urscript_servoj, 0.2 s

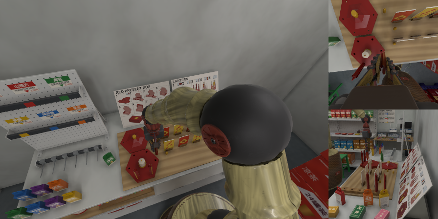R joints -26 -2 33 109 -1 41 20, 428 191 216, 0 -1 -100, 12 -99 1, 15. Torso joints 256. Camera 53 186 945, 66 -7 -75, -11 -99 0
servoj([-0.4517, -0.0409, 0.5679, 1.9085, -0.0175, 0.7088, 0.3496])
rq_move(226)
set_torso([0.256])

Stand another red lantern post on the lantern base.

servoj([-0.4756, 0.0017, 0.6119, 1.9060, -0.0030, 0.6183, 0.2947])
rq_move(241)
